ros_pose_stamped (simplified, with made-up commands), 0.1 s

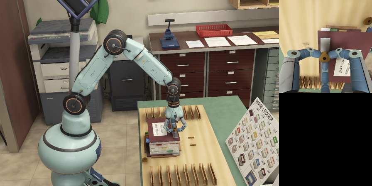R 456 -61 127, 1 0 -100, -89 46 -1, 21, tips 0 -21 131, 15 8 131, -16 8 131. Base. Camera 296 -1515 1058, 0 90 -44, 100 -2 -5
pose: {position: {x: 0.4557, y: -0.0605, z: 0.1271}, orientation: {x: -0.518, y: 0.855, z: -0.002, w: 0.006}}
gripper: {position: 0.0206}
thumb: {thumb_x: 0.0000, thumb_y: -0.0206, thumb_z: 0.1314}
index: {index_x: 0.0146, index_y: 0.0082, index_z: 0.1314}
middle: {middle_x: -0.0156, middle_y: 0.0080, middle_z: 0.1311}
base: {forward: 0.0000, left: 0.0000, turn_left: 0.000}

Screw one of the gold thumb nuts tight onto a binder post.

pose: {position: {x: 0.4557, y: -0.0605, z: 0.1251}, orientation: {x: -0.518, y: 0.855, z: -0.002, w: 0.006}}
gripper: {position: 0.0058}
thumb: {thumb_x: 0.0000, thumb_y: -0.0126, thumb_z: 0.1274}
index: {index_x: 0.0056, index_y: 0.0012, index_z: 0.1254}
middle: {middle_x: -0.0076, middle_y: 0.0010, middle_z: 0.1261}
